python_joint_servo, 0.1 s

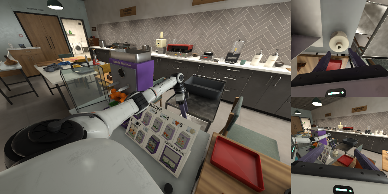R joints -1 46 60 129 -55 82 -11, 334 -290 503, 58 81 -11, 79 -59 -15, 128. L joints 67 32 -35 42 65 -91 119, 648 346 177, 18 -32 -93, 86 50 -1, 74. Torso joints 398. Base. Head 55 31. Camera 122 73 630, 49 70 -52, 82 -58 0
right.servo_j([-0.024, 0.809, 1.046, 2.254, -0.969, 1.436, -0.198])
right.gripper.move(0.128)
left.servo_j([1.175, 0.557, -0.605, 0.739, 1.126, -1.590, 2.070])
left.gripper.move(0.074)
torso.move(0.398)
base.move(0.000, 0.000, 0.000)
head.move(0.955, 0.546)

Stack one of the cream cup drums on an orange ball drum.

left.servo_j([1.132, 0.516, -0.606, 0.697, 1.106, -1.507, 2.047])
head.move(0.953, 0.547)
